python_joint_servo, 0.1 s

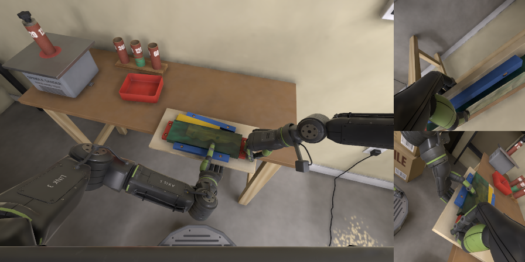R joints 84 59 -122 108 102 -23 -42, 385 -193 806, 1 0 -100, 27 96 0, 0, tips 15 48 121, 25 49 125, 5 46 123, -10 43 54, -22 43 49. L joints 49 9 -115 96 -20 -81 -73, 419 -55 797, 96 -26 14, -14 3 99, 30, tips 16 -25 124, 21 -69 125, 4 -70 125, -12 -69 122, -27 -68 110. Torso joints 441. Base. Head 0 56. Camera 93 -2 1398, 56 0 -83, 0 -100 0
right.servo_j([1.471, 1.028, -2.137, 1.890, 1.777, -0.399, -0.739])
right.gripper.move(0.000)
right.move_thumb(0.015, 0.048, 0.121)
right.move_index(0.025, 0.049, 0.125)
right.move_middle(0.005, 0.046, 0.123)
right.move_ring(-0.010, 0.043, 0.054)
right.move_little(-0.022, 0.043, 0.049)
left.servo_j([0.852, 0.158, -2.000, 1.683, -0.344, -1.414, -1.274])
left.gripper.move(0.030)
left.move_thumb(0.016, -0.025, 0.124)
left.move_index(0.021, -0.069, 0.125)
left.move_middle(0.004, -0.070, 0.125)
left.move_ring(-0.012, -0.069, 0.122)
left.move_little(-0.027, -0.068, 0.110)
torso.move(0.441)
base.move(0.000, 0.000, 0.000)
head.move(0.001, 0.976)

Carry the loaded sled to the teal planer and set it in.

right.servo_j([1.469, 1.025, -2.140, 1.889, 1.772, -0.395, -0.736])
right.move_thumb(0.013, 0.042, 0.122)
right.move_index(0.026, 0.051, 0.126)
right.move_middle(0.005, 0.050, 0.125)
right.move_ring(-0.010, 0.041, 0.059)
right.move_little(-0.021, 0.041, 0.053)
left.servo_j([0.861, 0.163, -1.993, 1.710, -0.338, -1.427, -1.284])
left.gripper.move(0.015)
left.move_thumb(0.019, -0.058, 0.112)
left.move_index(0.020, -0.047, 0.119)
left.move_middle(0.004, -0.059, 0.122)
left.move_ring(-0.012, -0.063, 0.120)
left.move_little(-0.027, -0.065, 0.109)
head.move(0.002, 0.976)
